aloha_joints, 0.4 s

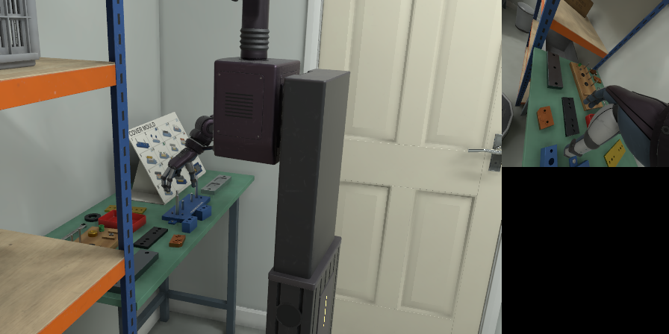R joints 22 72 -51 128 62 -43 -5, 351 -180 167, 0 0 -100, 57 82 0, 74, tips 13 -4 105, 20 82 105, 5 84 105, -8 34 55, -18 33 50. Torso joints 797. Base. Camera -370 1015 663, 36 -88 -30, -92 -39 4
[0.382, 1.260, -0.893, 2.232, 1.081, -0.742, -0.080, 0.92, 0.013, -0.004, 0.105, 0.020, 0.082, 0.105, 0.005, 0.084, 0.105, -0.008, 0.034, 0.055, -0.018, 0.033, 0.050, 0.797, 0.000, 0.000, 0.000]

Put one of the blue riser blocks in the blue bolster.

[0.421, 1.220, -0.975, 1.998, 1.469, -0.717, -0.721, 0.92, 0.013, -0.005, 0.104, 0.020, 0.083, 0.105, 0.005, 0.083, 0.105, -0.008, 0.034, 0.056, -0.017, 0.033, 0.050, 0.797, 0.000, 0.000, 0.000]
